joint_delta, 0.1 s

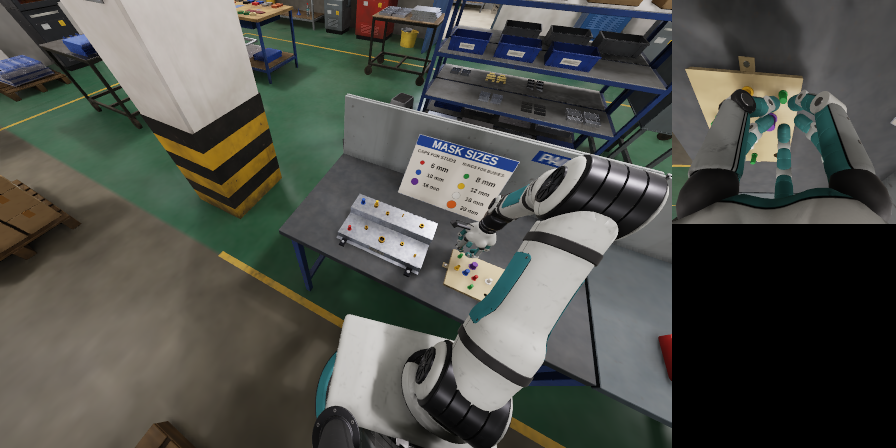R joints 21 42 100 0 37 43, 575 -198 85, 1 -1 -100, 44 -90 1, 27, tips 0 -22 147, 21 -7 147, 13 17 147, -13 17 147, -21 -7 147. Torso joints 789. Base. Camera 15 202 866, 57 14 -81, 24 -97 0

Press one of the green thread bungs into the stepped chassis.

R500526487495495501500t500500500i500500500m500500500r500500500l500500500 B500500500
